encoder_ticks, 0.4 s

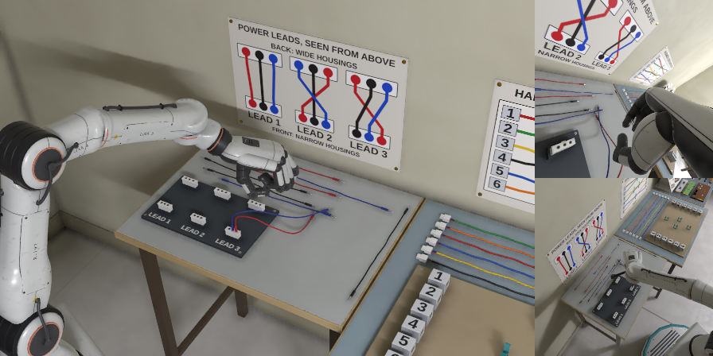R joints -15 15 104 -73 55 66, 695 21 911, 8 -23 -97, 84 -52 19, 5, tips 25 47 155, 25 86 157, 9 61 105, -14 57 94, -30 55 84. Torso joints 380. Base. Camera -66 -1007 2030, 45 62 -64, 78 -62 -6
1880,2214,3226,1222,2669,2801,5,25,47,155,25,86,157,9,61,105,-14,57,94,-30,55,84,380,0,0,2048

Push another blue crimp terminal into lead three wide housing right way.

1995,2274,3125,1460,2579,2824,4,25,48,155,26,85,156,8,61,106,-14,57,94,-31,56,84,380,0,0,2048
